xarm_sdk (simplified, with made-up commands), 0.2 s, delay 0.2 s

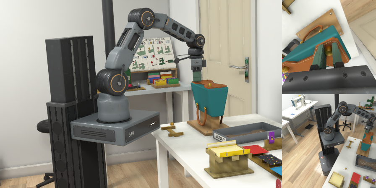R 251 455 239, 1 0 -100, -43 90 0, 18. Base. Camera 1114 -1377 543, -54 82 -18, 84 54 -6
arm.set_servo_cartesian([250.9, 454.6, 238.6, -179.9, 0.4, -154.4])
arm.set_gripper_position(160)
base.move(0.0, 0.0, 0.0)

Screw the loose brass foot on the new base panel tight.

arm.set_servo_cartesian([250.7, 454.7, 238.5, -180.4, 0.3, -209.7])
arm.set_gripper_position(1)
base.move(0.1, 0.0, 0.0)
